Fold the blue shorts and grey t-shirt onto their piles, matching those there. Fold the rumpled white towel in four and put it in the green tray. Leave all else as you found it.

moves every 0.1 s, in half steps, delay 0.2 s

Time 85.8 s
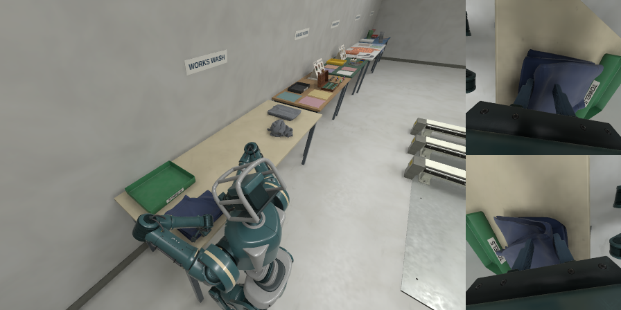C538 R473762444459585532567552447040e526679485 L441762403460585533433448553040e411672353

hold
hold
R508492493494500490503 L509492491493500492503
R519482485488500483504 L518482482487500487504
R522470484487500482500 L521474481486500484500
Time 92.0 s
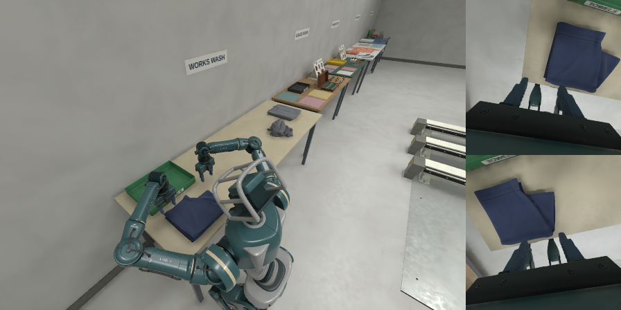C538 R457707455500600500562500578060e526666481 L414707400500600500562500578060e407669328

B500491500
B500490500
B500489500
B500487500
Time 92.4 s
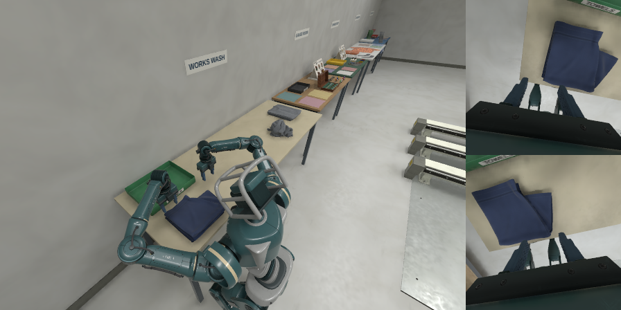C538 R459707458500600500562500578060e529666483 L416707403500600500562500578060e409669330

B500486500
B500485500
B500483500
B500482501
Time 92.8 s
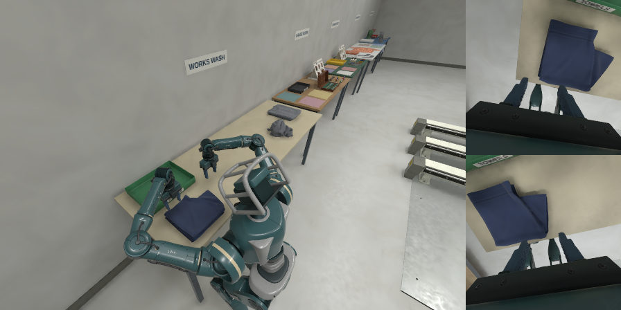C538 R462707462500600500562500578060e531666487 L419706407500600500562500578060e412669334

B500481501
B500480500
L500500500 B500478500
B500477500
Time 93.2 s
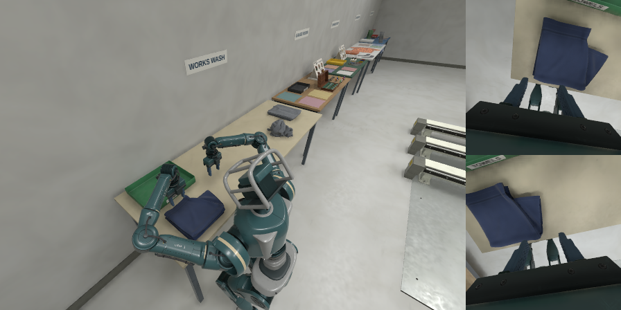C538 R467707468500600500562500579060e536666493 L424706413500600500562500578060e416669339

B500476500
B500475500
B500474500
B500473500
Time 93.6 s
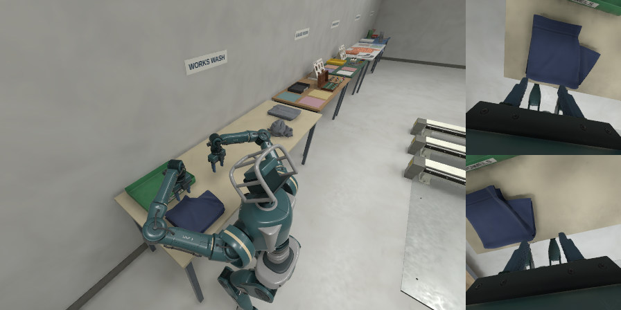C538 R474707476500600500562500579060e543666502 L431706421500600500562500578060e424669349

B500472500
B500471501
B500470501
B500469500
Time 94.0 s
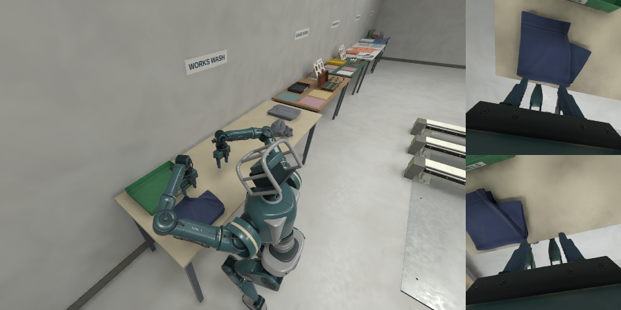C538 R480707485500600500562500579060e549666509 L437706430500600500562500578060e429669356

B500468500
B500467500
B500466500
B500465500
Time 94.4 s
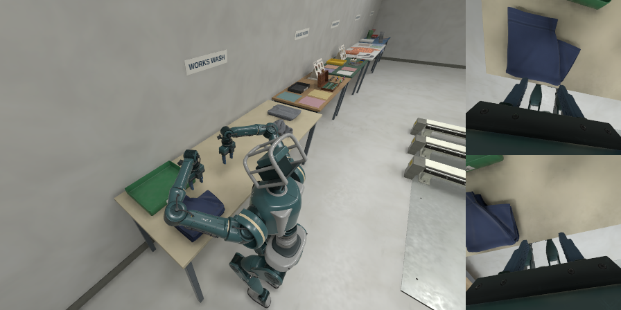C538 R490707496500600500562500579060e559666522 L446706441500600500562500578060e440669369

B500465501
B499464501
B499463500
B500462500
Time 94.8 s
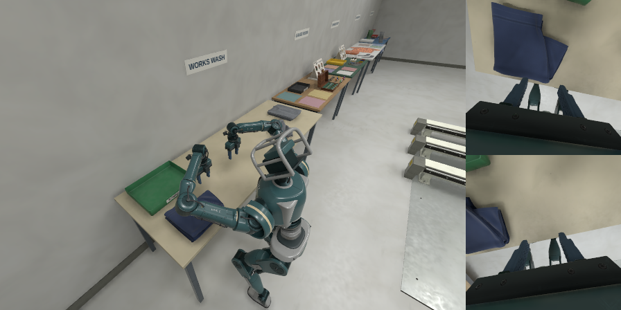C538 R497707507500600500562500579060e565666531 L454706452500600500562500579060e446669378

B500462500
B500462501
B500461501
B500460500
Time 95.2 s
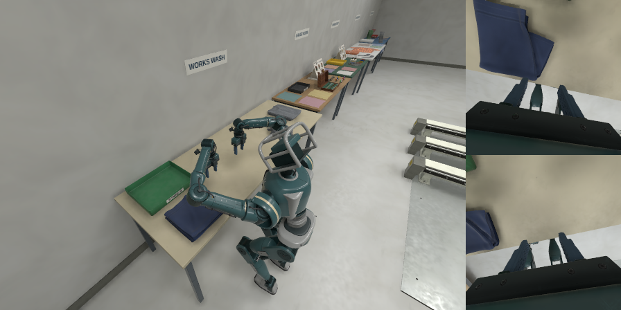C538 R507707519500600500562500579060e575666543 L464707464500600500562500579060e456669390

B500460500
B500459500
B500459501
B500458500
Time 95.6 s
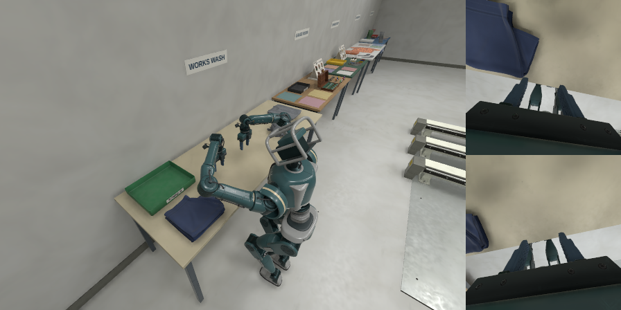C538 R519707534500600500562500579060e588666560 L476706479500600500562500579060e469669406

B500458500
B500458500
B500458501
B500458501
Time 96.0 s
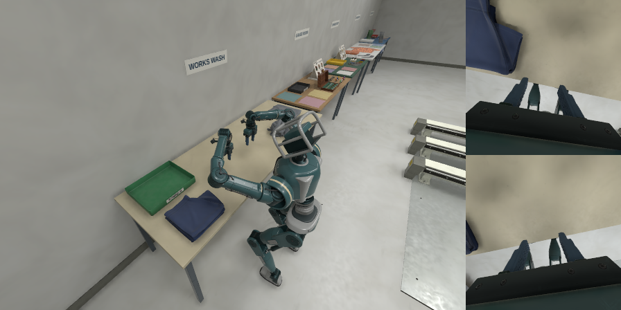C538 R529707546500600500562500579060e596666571 L486706491500600500562500579060e478669417

B500457500
B500457500
B500457500
B500458501
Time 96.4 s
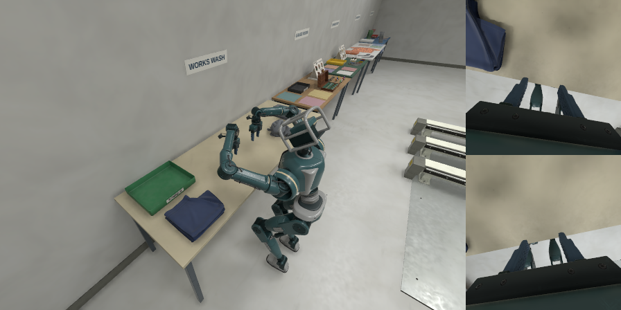C538 R540707561500600500561500579060e607666585 L497706505500600500562500579060e489669431

B500458501
B500457500
B500457500
B500458500
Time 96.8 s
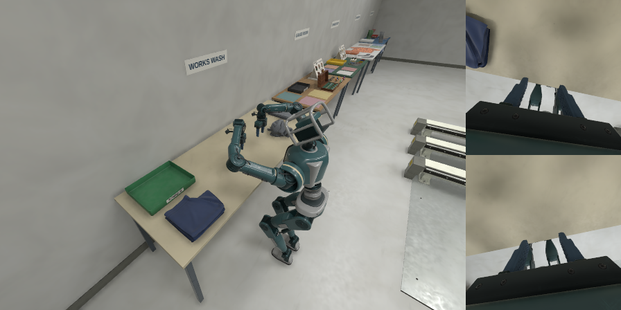C538 R550707575500600500561500579060e618666599 L508707519500600500561500579060e500669445

B500459501
B500459500
B499459500
B499459500
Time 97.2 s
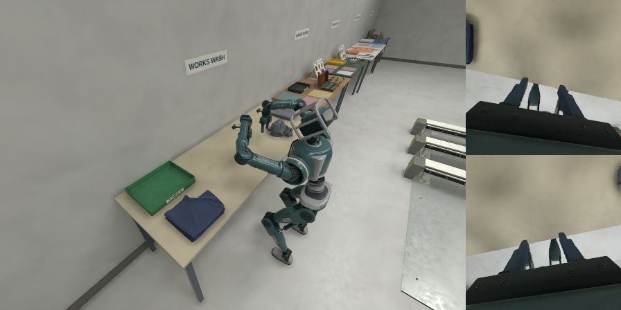C538 R561707589500600500561500579060e629666613 L518706533500600500561500579060e511669459

B500459501
B500459501
B500460500
B500461500
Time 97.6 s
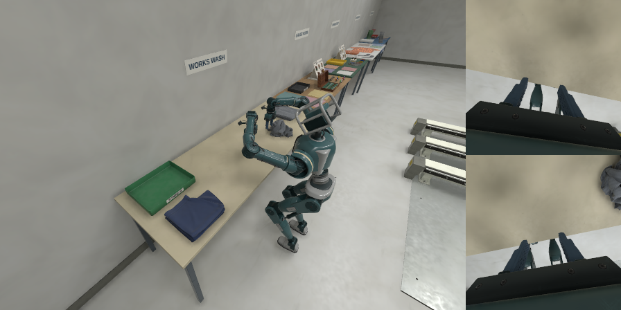C538 R572707602500600500561500579060e640666627 L529706547500600500561500579060e522669473

B500462500
B500462501
B500463501
B500464500
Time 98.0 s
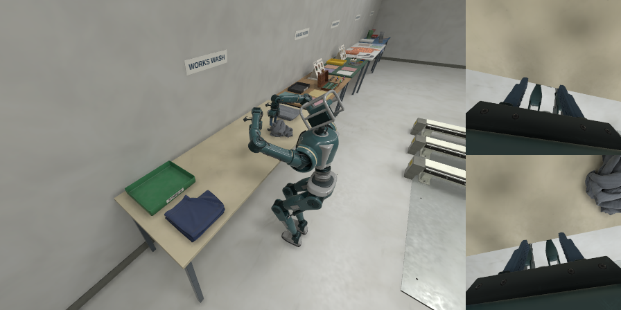C538 R582707615500600500561500579060e650666640 L539707560500600500561500579060e532669486

B500465500
B500465500
B500465500
B500466500
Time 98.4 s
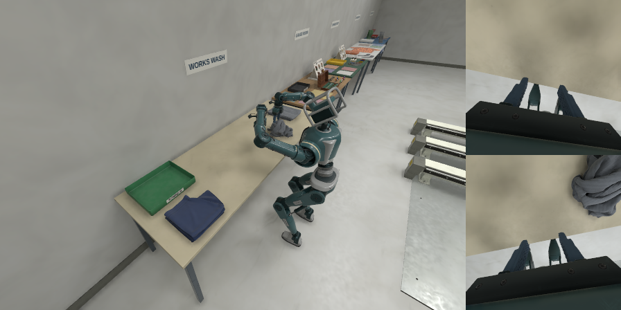C538 R591707627500600500561500579060e659666653 L549706572500600500561500579060e541669498

B500468501
B500469501
B500469500
B500470500
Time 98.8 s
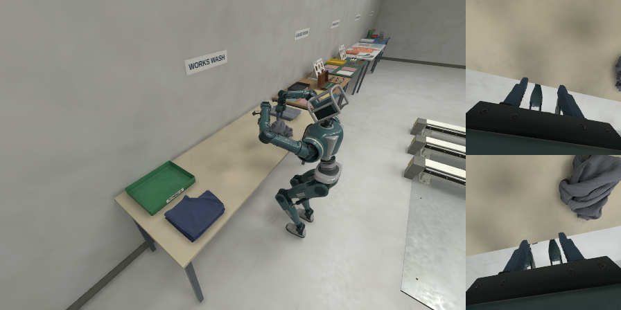C538 R600707639500600500561500579060e667666664 L557706583500600500561500579060e550669509

B500471500
B500473500
B500474500
B500475500
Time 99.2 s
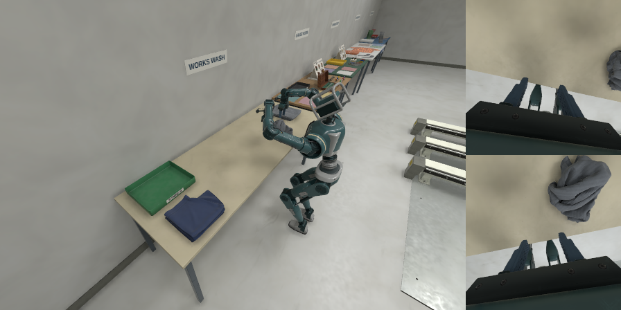C538 R608707650500600500561500579060e677666676 L566706594500600500561500579060e560669522

B500475501
B500477501
B500478500
B500479500
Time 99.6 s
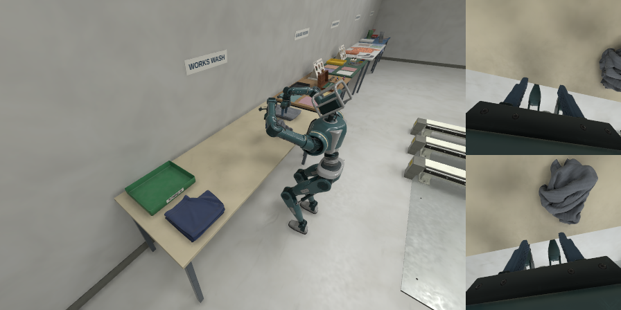C538 R614707657500600500561500579060e682666683 L571706601500600500561500579060e565669528

B500480500
B500482500
B500483500
B500484500
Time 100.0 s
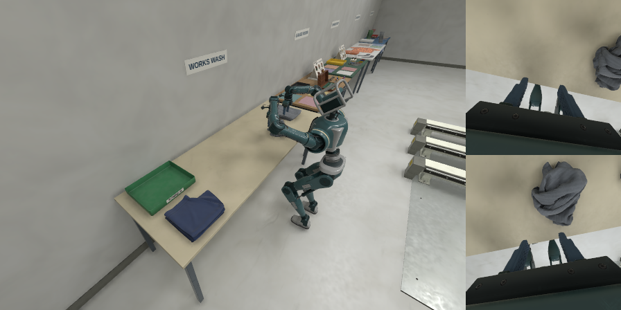C538 R620707665500600500561500579060e688666691 L577706609500600500561500579060e571669537

B500485500
B500487500
B500488500
B500489500
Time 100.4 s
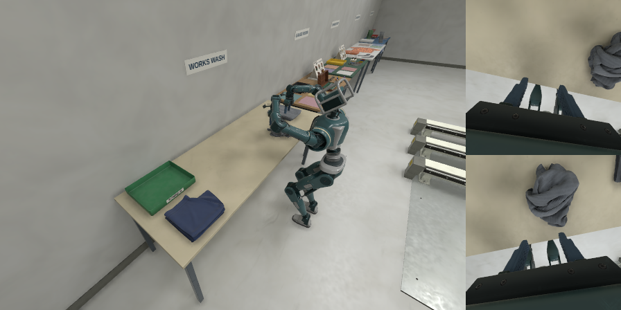C538 R623707669500600500561500579060e691666695 L581706614500600500561500579060e574669541

B500491500
B500492500
B500493500
B500495500
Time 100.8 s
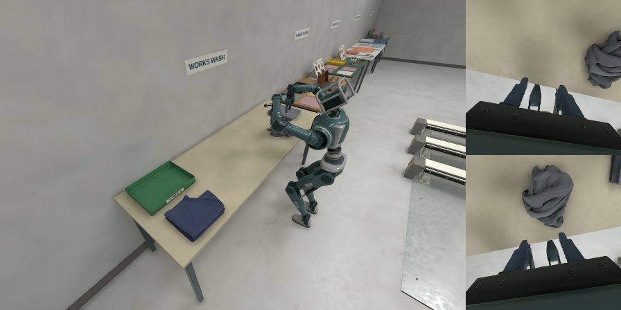C538 R626707673500600500561500579060e694666699 L583706617500600500561500579060e577669544

B500496500
hold
hold
hold
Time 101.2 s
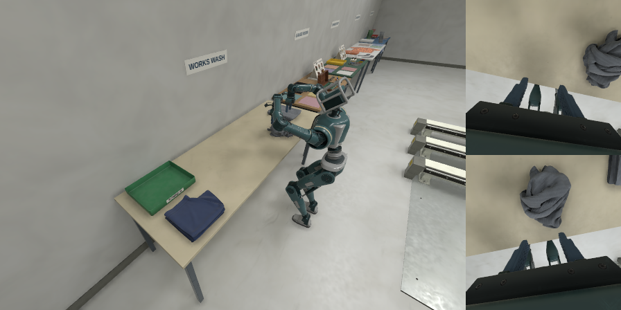C538 R627707674500600500561500579060e695666701 L584706619500600500561500579060e578669546

R515524497500500500509
R530550493500500500518
R537562494
R534560495500502500512
